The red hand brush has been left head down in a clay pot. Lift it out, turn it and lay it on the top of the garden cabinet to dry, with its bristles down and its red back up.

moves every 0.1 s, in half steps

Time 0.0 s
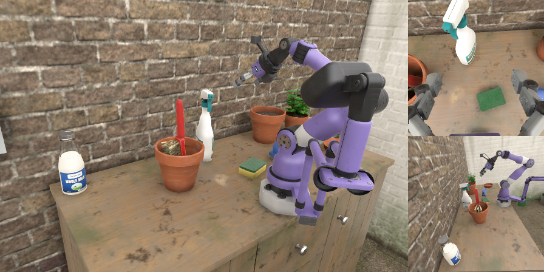C523 R537555483458568561582499558082

R500500500500500500486
R488508491499488496500
R468522478499470487500
R450534466498454481500
R438542455497442479500
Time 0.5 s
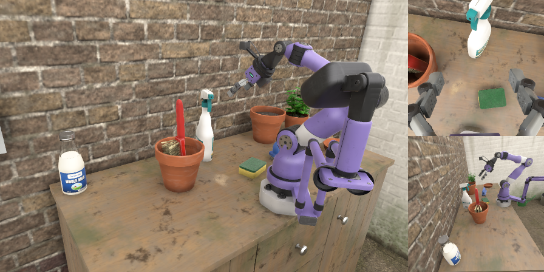C523 R529561478452573549564491576071

R433546450497436479500
R433546450496432483500
R433548454495430485500
R433548460492430488500
R433548468491430494500
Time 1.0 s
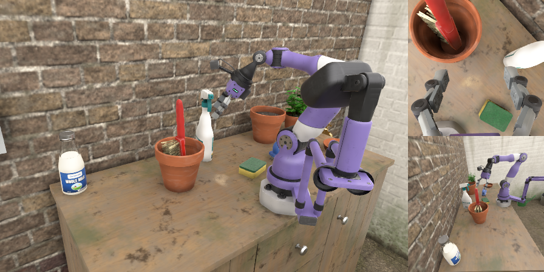C523 R511574467445583511504489599068

R435548479490434498500
R438548486489440502500
R445544492490450506500
R462530495493468505500
R484512498497488503500
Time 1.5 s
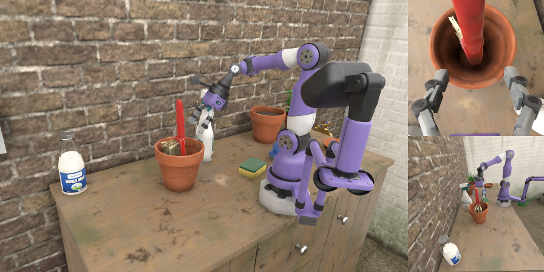C523 R498584464446582481462496592068

hold
hold
hold
R498504500500498500500
R483518492498486502500
R469534485493476505500
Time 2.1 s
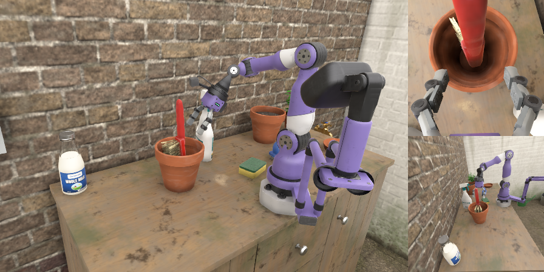C523 R496586463446581477457497590068

R463542483493472505500
R467542484493474505500
R474536486495482505500
R484528490495488503500
R493514496498494502500
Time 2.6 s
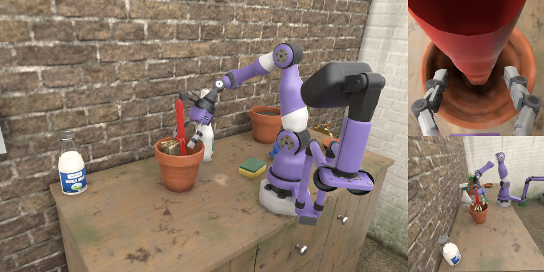C523 R488596459449578463441500581068

R498504500
hold
R500500500500500500460
R500500500500500500460
R500500500500500500460
hold
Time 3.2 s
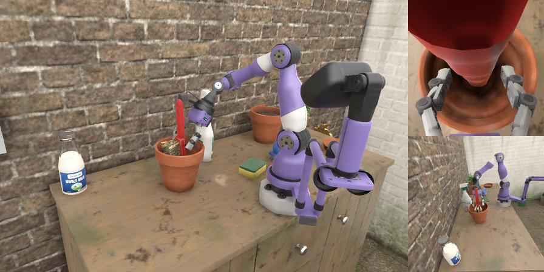C523 R488597459449577461439500580053

R500500500500500500460
R500500500500500500460
R500502500500500500490
R500502500500500500490
R500502498500500500490
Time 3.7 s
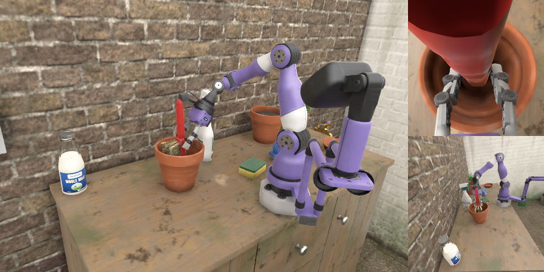C523 R488597459449577461439500579035

hold
hold
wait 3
R499482496500500498500
R500460492502498498500
R501436488507494504500
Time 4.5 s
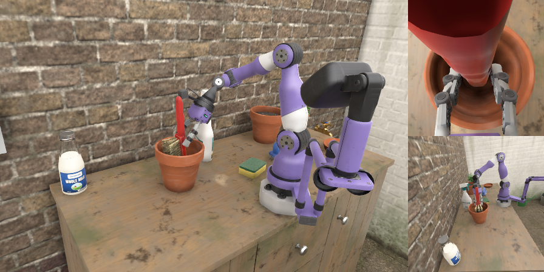C523 R488593458450578462439499579035

R502418482511490507500
R503410476516484510500
R505408470522480511500
R504408464527472514500
R501414457531466517500
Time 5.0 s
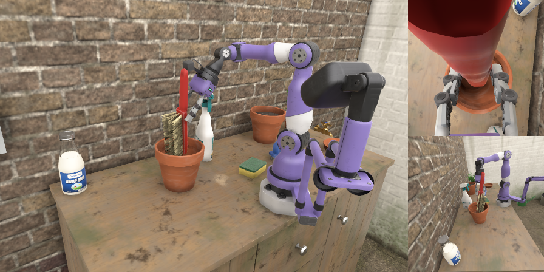C523 R489569451449580468428480566035

R498430454532462520500
R496450456531462519500
R496472472518474512500
hold
hold
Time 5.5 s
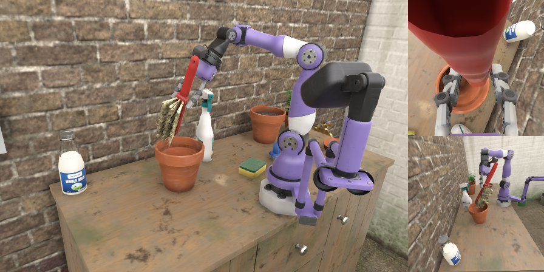C523 R488557442447580472418459539035

hold
R495498485514486509500
R491500469527470518500
R491510459532460522500
R490524455534454522500
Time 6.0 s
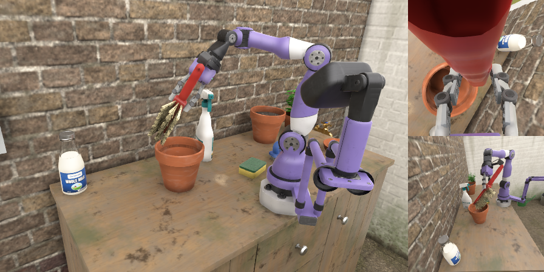C523 R487558437443578474418446516035

R490540455538452521500
R490552455541452518500
R490566453544450516500
R492578453547446517500
R494586454552446516500
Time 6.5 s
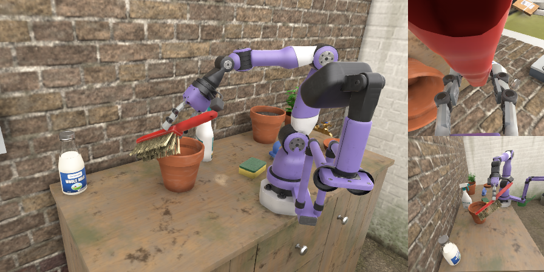C523 R484575424441578478435438455035

R494588456554446516500
R495592458558446517500
R499594461558448515500
R500592465558452515500
R501590469554454514500
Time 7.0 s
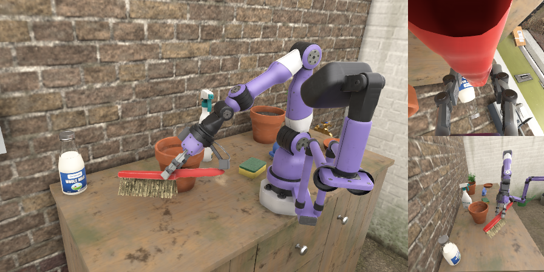C523 R482600413438578491478471407035

R501582476546460513500
R502572484537468510500
R502560490525480508500
R501548496514490503500
R500534498
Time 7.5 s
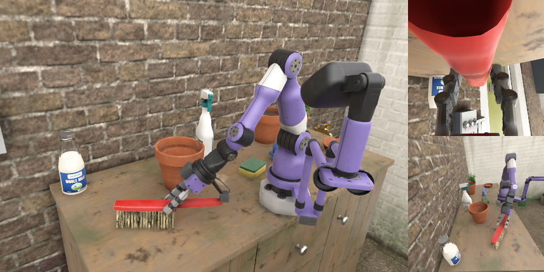C523 R482619409433574497504500400035

R500524500
R502514500
hold
hold
R500500500500500500519
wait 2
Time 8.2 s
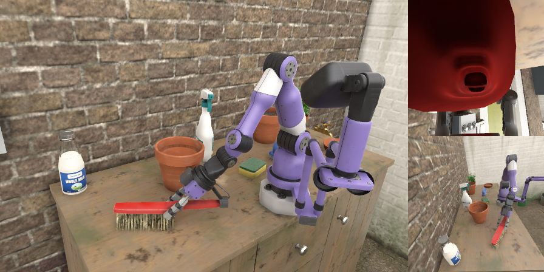C523 R482622409433574498504500400035

hold
hold
hold
hold
hold
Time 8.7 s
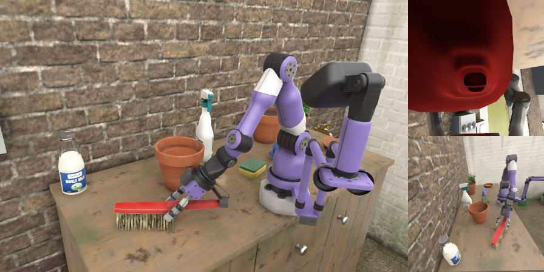C523 R482622409433574497504500400054

R502496500500500500528
R512474501
R522446501
R533424501
R539412501
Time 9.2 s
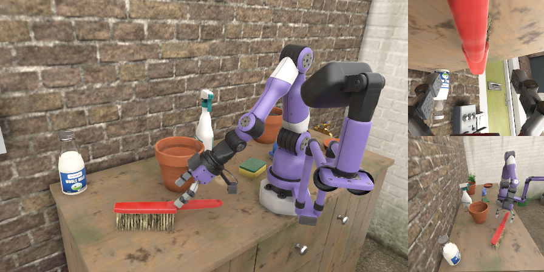C523 R488609409433574497504500400082

R537418500
R529434500
R516462502
hold
R500498500
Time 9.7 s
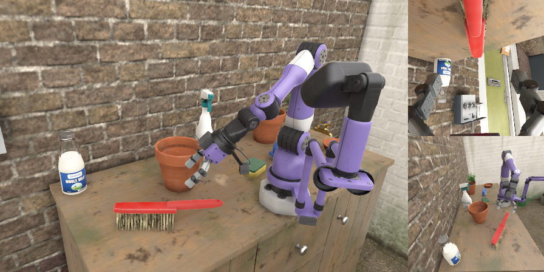C523 R493597409433574497504500400082

hold
hold
hold
hold
hold
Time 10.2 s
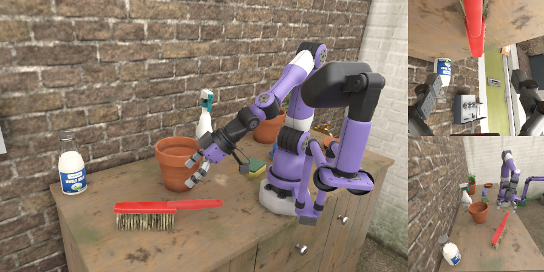C523 R493597409433574497504500400082

hold
hold
hold
hold
hold
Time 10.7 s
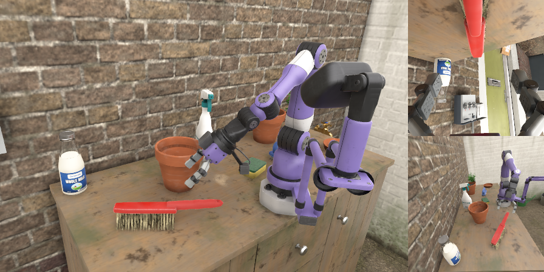C523 R493597409433574497504500400082

done
